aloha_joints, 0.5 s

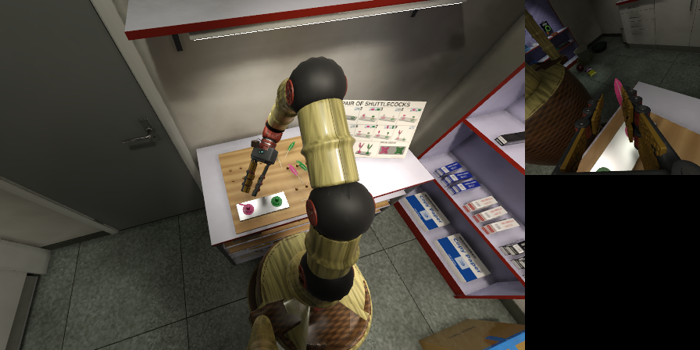R joints 10 23 30 95 30 89 35, 395 80 202, -63 62 -46, 77 58 -28, 31. Torso joints 245. Camera 42 167 902, 49 -19 -85, -35 -94 0
[0.171, 0.398, 0.528, 1.663, 0.530, 1.555, 0.618, 0.24, 0.245]

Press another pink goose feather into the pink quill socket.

[0.215, 0.349, 0.490, 1.668, 0.306, 1.293, 1.339, 0.24, 0.245]
